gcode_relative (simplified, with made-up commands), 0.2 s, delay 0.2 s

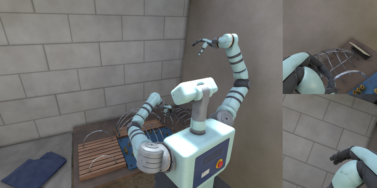R 378 -352 687, 62 35 -70, 78 -29 55, 81, tips 13 -10 103, 18 89 104, 3 90 105. L 418 -196 198, -14 -8 -99, 10 99 -10, 0, tips 14 -33 90, 16 -43 91, 5 -38 53. Base. Camera -331 513 827, 78 -48 -40, -53 -85 0

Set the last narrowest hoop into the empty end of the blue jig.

T2 G91 G1 X-1.3 Y-6.4 Z-34.1 A0.0 B0.0 C-1.6 S0.0
